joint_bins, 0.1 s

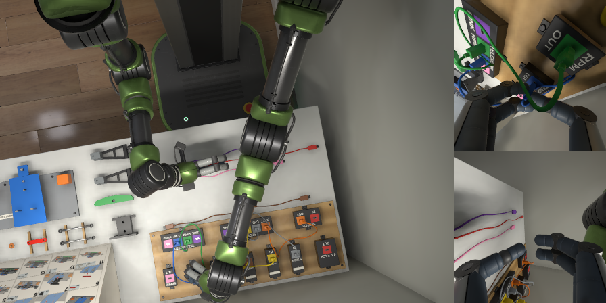R joints -3 -5 122 38 -110 -77, 397 -7 114, -7 97 -25, -7 25 97, 13, tips 0 -16 129, 12 15 130, -12 15 131. L joints -26 49 44 0 -65 -118, 691 -159 41, -17 -55 -82, 85 34 -40, 0, tips 0 6 127, 12 -10 131, -12 1 126. Torso joints 574. Base. Camera 461 -22 1401, -7 2 -100, 18 98 0

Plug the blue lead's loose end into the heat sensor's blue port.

128 128 128 128 128 128 28 128 128 128 128 128 128 128 128 128 128 130 123 128 131 127 0 128 128 128 128 128 128 128 128 128 128 128 128 128
